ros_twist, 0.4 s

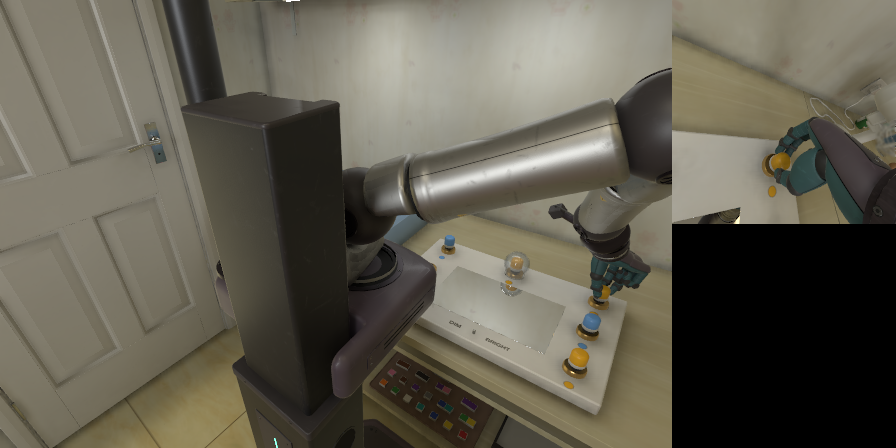R 496 -317 71, 0 0 -100, 87 -49 0, 17, tips 11 30 124, 24 61 124, 6 64 125, -10 43 56, -22 41 51. Base. Camera -316 -300 606, 64 59 -49, 65 -75 -5

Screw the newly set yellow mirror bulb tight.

twist: {linear: {x: 0.000, y: -0.002, z: 0.000}, angular: {x: 0.00, y: 0.00, z: -1.38}}
gripper: {position: 0.001}
thumb: {thumb_x: 0.003, thumb_y: 0.001, thumb_z: 0.000}
index: {index_x: 0.001, index_y: -0.002, index_z: 0.002}
middle: {middle_x: 0.000, middle_y: 0.000, middle_z: 0.000}
ring: {ring_x: 0.000, ring_y: 0.000, ring_z: 0.000}
little: {little_x: 0.000, little_y: 0.000, little_z: 0.000}
cmd_vel: {linear: {x: 0.000, y: 0.000}, angular: {z: 0.000}}
